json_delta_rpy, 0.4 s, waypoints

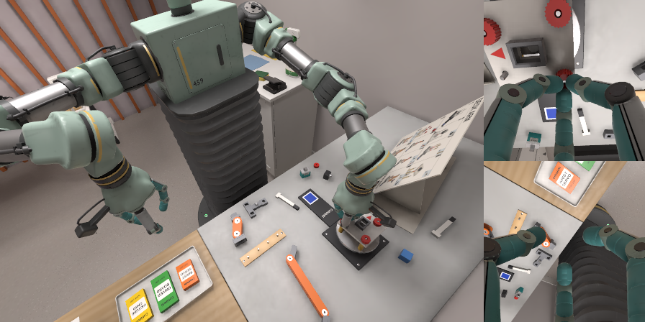R 397 -336 314, 0 0 -100, -100 0 0, 44, tips 0 -30 146, 26 15 146, -26 15 146. L 606 92 124, 0 -1 -100, 44 -90 1, 5, tips 0 11 146, 8 -6 146, -10 -6 147. Base. Camera 742 -256 725, -63 30 -72, 55 82 -14

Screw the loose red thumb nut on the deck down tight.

{"right": {"position": {"x": 0.9, "y": 0.0, "z": -0.3}, "thumb": {"thumb_x": 0.0, "thumb_y": -0.7, "thumb_z": -0.4}, "index": {"index_x": 0.2, "index_y": 0.3, "index_z": 0.1}, "middle": {"middle_x": -0.2, "middle_y": 0.2, "middle_z": 0.1}}, "left": {"position": {"x": -0.1, "y": 0.5, "z": -4.5}, "rotation": {"roll": 0.1, "pitch": 0.0, "yaw": -2.4}, "grip": 0.06, "index": {"index_x": 12.6, "index_y": 0.1, "index_z": 4.5}, "middle": {"middle_x": 2.5, "middle_y": 4.0, "middle_z": -2.0}}, "base": {"forward": 0.1, "left": 0.0, "turn_left": 0.0}}
